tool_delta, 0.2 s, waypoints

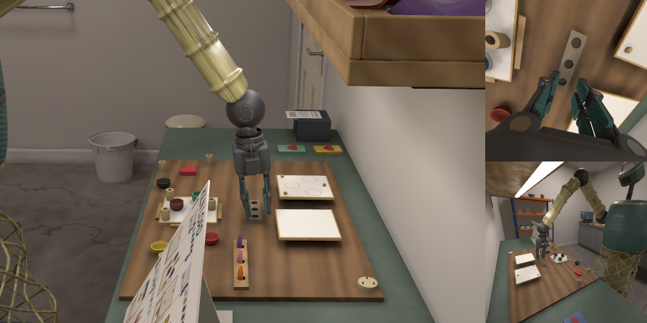R 45 602 1211, 14 99 -2, 99 -13 5, 32. Base. Camera 660, 1 38 93, 100 -2 0

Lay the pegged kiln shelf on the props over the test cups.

R527510489472497494501
